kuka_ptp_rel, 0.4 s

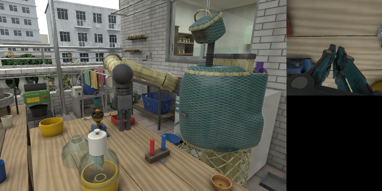R joints 111 20 84 108 110 85 -90, 600 111 76, -1 0 -100, 7 100 0, 6. Torso joints 425. Camera 776 768 390, -36 -90 -25, -93 37 0

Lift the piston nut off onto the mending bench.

PTP_REL {A1 -2.38, A2 -0.21, A3 -2.58, A4 1.40, A5 -3.30, A6 -2.95, A7 1.05}
GRIP(0.2)
